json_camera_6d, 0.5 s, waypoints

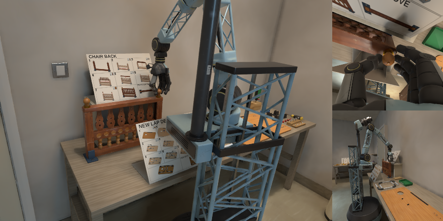R -47 -122 1384, -6 94 34, 63 -23 74, 29, tips 0 -25 175, 30 31 178, 0 27 180, -30 31 178. Base. Camera 1469, 6 -93 -35
{"arm": {"position": [-0.047, -0.122, 1.384], "rotation": [-0.776, -0.259, 0.575, 0.628, -0.233, 0.743], "gripper": 0.029, "thumb": [0.000, -0.025, 0.175], "index": [0.030, 0.031, 0.178], "middle": [0.000, 0.027, 0.180], "ring": [-0.030, 0.031, 0.178]}, "base": [0.000, 0.000, 0.000]}

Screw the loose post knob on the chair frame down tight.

{"arm": {"position": [-0.045, -0.123, 1.384], "rotation": [-0.056, -0.344, 0.937, 0.997, 0.036, 0.073], "gripper": 0.014, "thumb": [0.000, -0.009, 0.168], "index": [0.030, 0.031, 0.179], "middle": [0.000, 0.011, 0.175], "ring": [-0.030, 0.031, 0.178]}, "base": [0.000, 0.000, 0.000]}
